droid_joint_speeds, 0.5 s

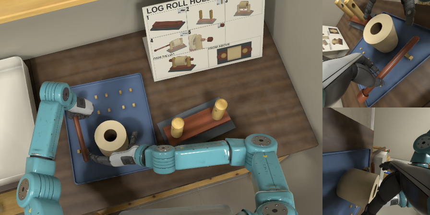R joints 49 23 -79 111 12 -44 -24, 438 73 102, 77 15 -62, -19 98 0, 96, tips 10 -26 116, 24 128 112, 4 133 118. L joints 63 14 -45 54 55 -87 -71, 578 176 72, 11 39 -91, 6 91 40, 10, tips 15 -32 127, 20 -58 126, 0 -56 123. Torso joints 351. Base. Camera 78 26 1370, 33 -10 -94, -28 -96 0

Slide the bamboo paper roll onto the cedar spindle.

[0.03, -0.06, -0.02, -0.25, 0.05, 0.19, -0.05, 0.00, 0.000, 0.000, 0.000, 0.000, 0.000, 0.000, 0.000, 0.000, 0.000, 0.00, 0.00, 0.00, 0.00, 0.00, 0.00, 0.00, 1.00, 0.000, 0.000, 0.000, 0.000, 0.000, 0.000, 0.000, 0.000, 0.000, 0.000, 0.000, 0.000, 0.000]
